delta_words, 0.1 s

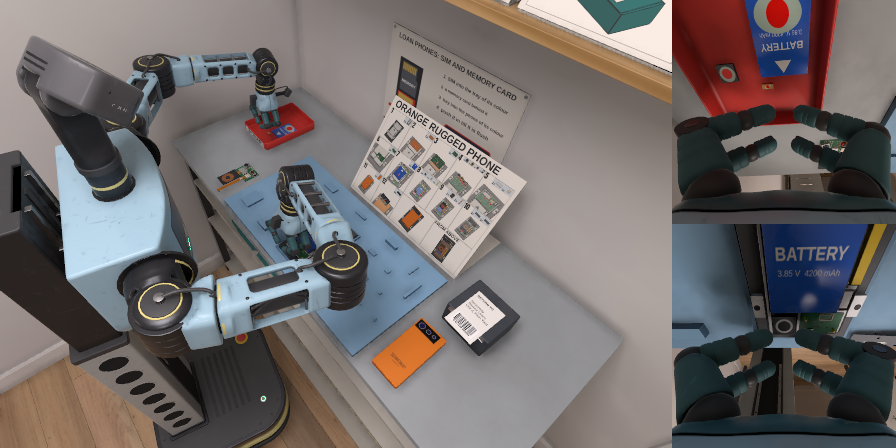R -125 860 617, -18 97 -14, 62 0 -79, 18, tips 19 -17 109, 19 17 109, -19 17 109, -19 -17 109. L -230 844 1093, -12 99 -6, 52 1 -86, 14, tips 19 15 109, 19 -15 109, -19 -15 109, -19 15 109. Base. Camera 900, 0 78 63, 100 -1 0

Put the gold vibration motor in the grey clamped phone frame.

R right 0t500500500i500500500m500499500r500500500 L right 36 up 7 near 47 cw 13 close 1t500500500i500500500m500501500r500500500 B500500500
